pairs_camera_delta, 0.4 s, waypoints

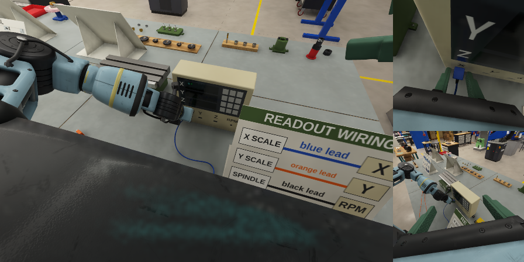R 223 -127 196, -55 -31 78, 73 -62 27, 110. L -54 -64 691, 15 4 99, 95 26 -16, 36. Base. Head 17 54. Camera 575, 0 -59 -80

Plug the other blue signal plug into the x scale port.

R: position x=+0 y=+0 z=-1 | L: position x=+10 y=-32 z=-154 rotation rx=-1.7 ry=-15.8 rz=-22.1 | base forward=+0 left=+0 turn_left=+0.0
